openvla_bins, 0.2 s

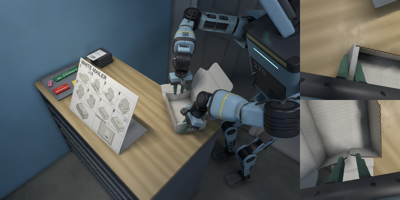R 157 -46 1125, -1 70 71, -98 14 -15, 28. L 155 145 1003, -45 69 57, -18 -69 70, 9. Base. Camera 836, -2 -71 -71

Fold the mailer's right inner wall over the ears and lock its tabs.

128 128 128 128 128 128 66 128 127 127 127 129 127 56 128 128 128
